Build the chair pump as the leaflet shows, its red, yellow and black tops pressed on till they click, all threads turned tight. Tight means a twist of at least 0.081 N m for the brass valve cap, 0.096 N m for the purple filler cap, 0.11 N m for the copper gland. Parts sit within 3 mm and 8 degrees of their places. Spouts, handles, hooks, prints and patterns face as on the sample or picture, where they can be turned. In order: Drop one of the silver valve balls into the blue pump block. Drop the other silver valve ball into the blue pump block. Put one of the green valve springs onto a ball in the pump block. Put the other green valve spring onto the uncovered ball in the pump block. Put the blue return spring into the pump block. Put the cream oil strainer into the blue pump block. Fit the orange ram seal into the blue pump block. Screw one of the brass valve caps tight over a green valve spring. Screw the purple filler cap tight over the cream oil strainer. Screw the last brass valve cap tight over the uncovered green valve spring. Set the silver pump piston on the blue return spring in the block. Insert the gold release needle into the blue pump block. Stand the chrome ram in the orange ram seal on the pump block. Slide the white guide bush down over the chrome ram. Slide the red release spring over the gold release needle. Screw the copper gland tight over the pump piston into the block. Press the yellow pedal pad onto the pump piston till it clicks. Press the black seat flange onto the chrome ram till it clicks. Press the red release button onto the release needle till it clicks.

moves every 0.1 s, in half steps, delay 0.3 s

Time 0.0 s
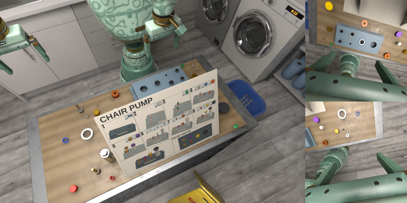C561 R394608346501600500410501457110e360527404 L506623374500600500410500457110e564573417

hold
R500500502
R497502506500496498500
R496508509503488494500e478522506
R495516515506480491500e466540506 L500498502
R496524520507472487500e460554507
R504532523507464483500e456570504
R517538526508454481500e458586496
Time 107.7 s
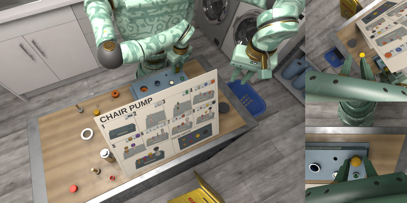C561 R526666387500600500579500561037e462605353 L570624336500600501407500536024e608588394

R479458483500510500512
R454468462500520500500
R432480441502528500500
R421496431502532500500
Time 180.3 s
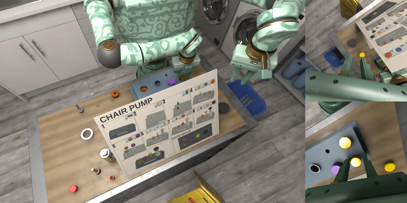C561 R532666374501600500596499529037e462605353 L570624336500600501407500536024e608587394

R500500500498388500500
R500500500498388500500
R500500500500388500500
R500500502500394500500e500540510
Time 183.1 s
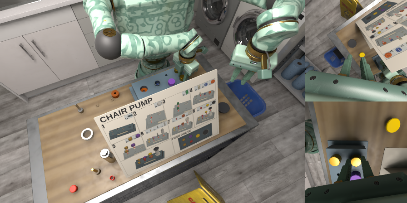C561 R532666374500600500554500416026e464594354 L570624336500600501407500536024e608587394

R502500502500614498500
R502500502500614498500
R502500502500614498500
R502500502500616500500
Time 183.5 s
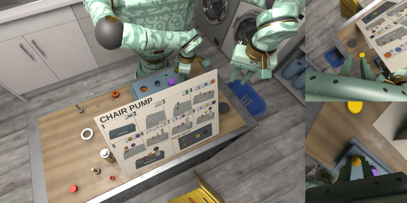C561 R532666374500600500458500409026e467583356 L570623336500600501407500536024e608587394

R502500502500614500500
R500500502500614498500
R500500502500616498500
R500500502500606498500
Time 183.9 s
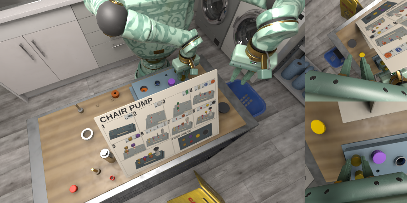C561 R532666374500600500406500465026e470576359 L570624336500600501407500536024e608587394

R500500500500564498500
R500500500500522500500
R500500500500500500500
hold
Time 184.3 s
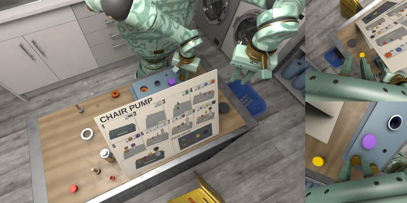C561 R532666374500600500410500543027e475567365 L570624336500600501407500536024e608587394

hold
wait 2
R500500500500506500500
R500500500500538500500
R498500500500568500500
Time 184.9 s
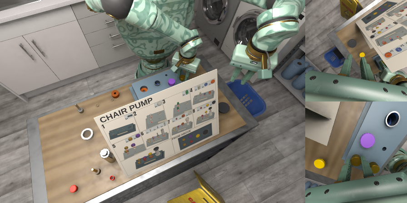C561 R532666374500600500411500545026e475567365 L570623336500600501407500536024e608587394

R500500502500562500500
R500500502500538500500
R500500500500520500500
R498500500
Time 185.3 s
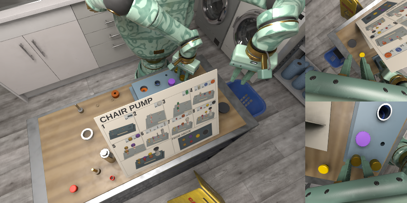C561 R532666374500600501426500567027e477564368 L570623336500600501407500536024e608587394

hold
hold
R498500500500502500511
hold
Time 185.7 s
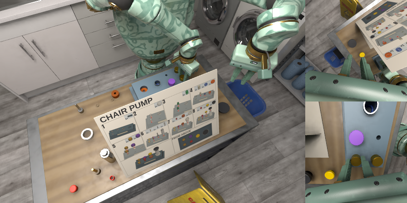C561 R532666374500600501439500579027e478563369 L571624336500600501407500536024e608587394

hold
R500498502
hold
hold
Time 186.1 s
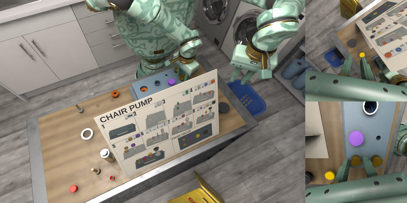C561 R532666374500600501439499579038e478563369 L570624336500600501407500536024e608587394

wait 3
R500500502
hold
hold
R500486500
R496474500
R484466497
R466464493500500500488
R435470485
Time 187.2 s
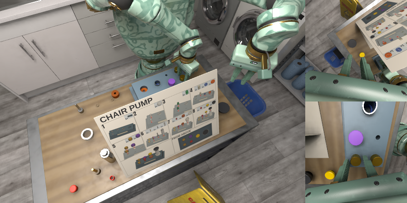C561 R532665374500600501439499579038e478562370 L571624336500600501407500536024e608587394

R409478476
R397484472
R395492472
R393494470500496502500
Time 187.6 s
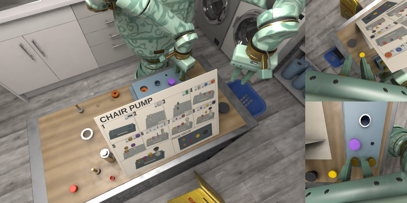C561 R524658372500600501439500579026e469556369 L571624336500600501407500536024e608587394

R393494470500492502500
R393496470500488502500
R391496470498486502500
R393496470498484502500e380522509
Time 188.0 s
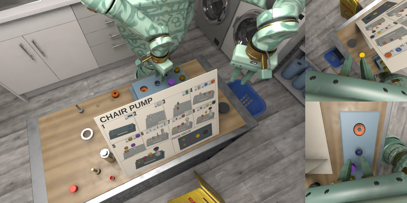C561 R501656366501600501438500579026e448551366 L570624336500600501407500536024e608587394

R395496472500480502500e362550509
R395496470500480502500e357570520
R395496468500480502500e363580533
R395496468500478502500e374586547
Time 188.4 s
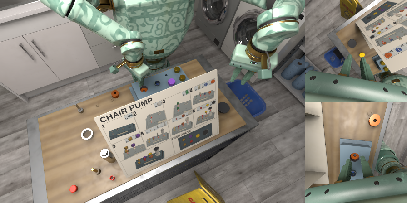C561 R478654359501600500430501572026e422553367 L570624336500600501407500536024e608587394

R393498468500478502500e390590556
R391498468500480502500e410586562
R393496468500480502500e428578563
R393498466498480502500e442574560
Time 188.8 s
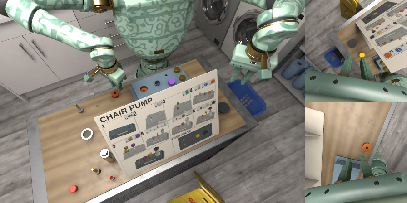C561 R455653352502600500419501559026e391571375 L570623336500600501407500536024e608587394

R393502468498482504500e458556552
R393506468500484504500
R403512470500486502500
R431524479500490502500
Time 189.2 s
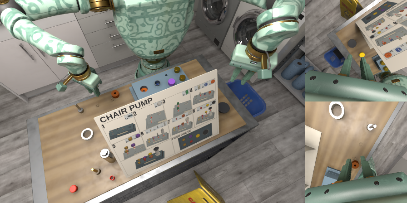C561 R432653345502600500411502546026e374589389 L570623336500600501407500536024e608587394

R462528490
R484518497500498502500
hold
R500500500
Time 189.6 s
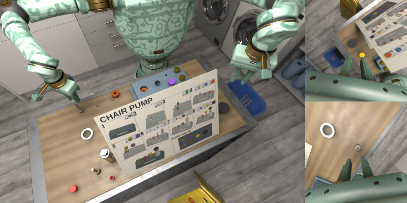C561 R412656338502600500407502536026e369595397 L570623336500600501407500536024e608587394

hold
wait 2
R500512500
R500526500
R500532500
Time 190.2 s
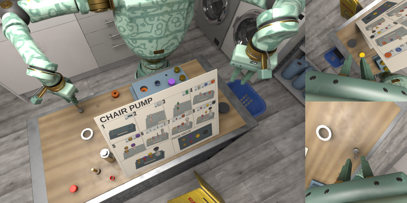C561 R410658338501600500407501536026e369596397 L570624336500600501407500536024e608587394

R500532502
R500526502
R500520502
R500510500
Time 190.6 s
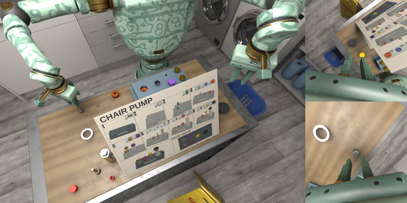C561 R410663337501600500407501536026e369596396 L570624336500600501407500536024e608587394

R500502500
hold
R502498502500500500481
hold
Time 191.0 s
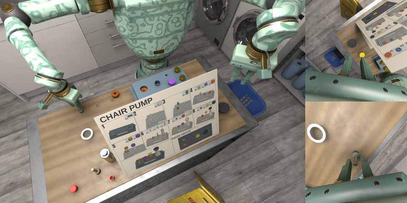C561 R410668338501600500407501536026e370597396 L570624336500600501407500536024e608587394

R500500500
hold
hold
hold
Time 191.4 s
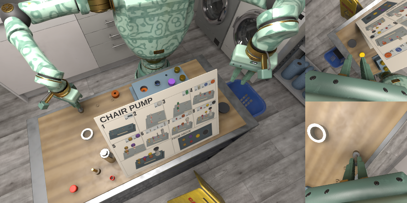C561 R411668338501600500407501536009e370597396 L570624336500600501407500536024e608587394

R506480502 L514500495
R518460507 L530500489
R549454516498494500500 L545498484
R579456523498488500500 L553498482
R595464528500480500500e524472455 L545500484
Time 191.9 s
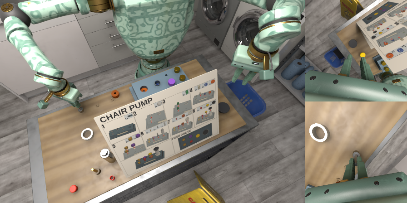C561 R411665338501600500407501536009e370597396 L572624335500600501407500536024e608588394

R601474530502476500500e534466447 L532500489
R603476532502472500500e542464442 L516500495
R603476532500468500500e546466440
R601478532500468500500e554464440
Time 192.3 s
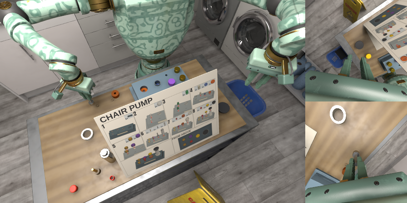C561 R429656343500600499403501525009e372593391 L582624331500600501407499536024e609588395

R603480534500466498500e564462439
R603482534500466498500
R603482536502466500500
R601484536502468500500
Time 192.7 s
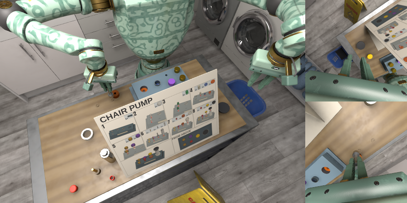C561 R452652350500600500400500501009e383585377 L584624331500600501407500536024e609589395

R603486536500470498500
R603488536500472498500
R604490538500474498500
R598498536500482498500
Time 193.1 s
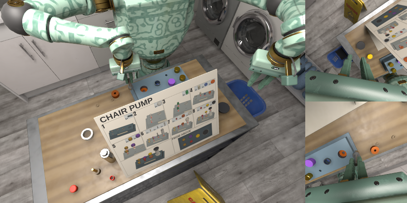C561 R474648358499600500403499476009e401577364 L584624331500600501407500536024e609589395

R587508533502488498500
R557520520
R528526509500498498500
R508518502
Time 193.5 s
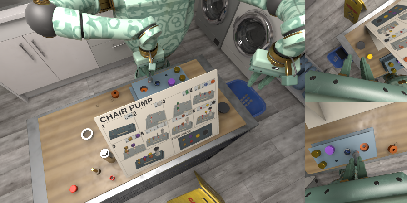C561 R495648366499600500408499461009e424573356 L584624331500600501407500536024e609589395

hold
hold
hold
hold
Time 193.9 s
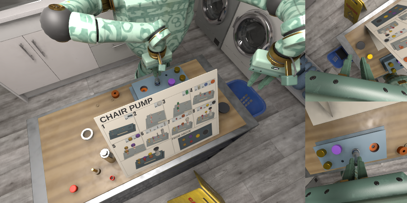C561 R501652368500600500409500459009e434575354 L583624331500600501407500536024e609589395

R500500502
R500502502
R500506502
R500508500
R500508500
R500508502
